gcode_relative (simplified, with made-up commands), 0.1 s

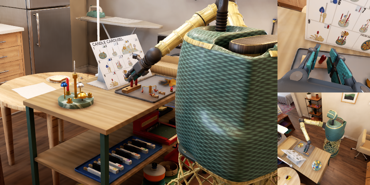R 779 -127 85, 73 9 -68, 12 -99 0, 32. Base. Camera -852 1111 708, 74 -59 -33, -62 -79 2

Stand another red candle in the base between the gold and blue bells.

G91 G1 X0.2 Y-0.3 Z0.4 A0.0 B0.0 C0.0 S0.0
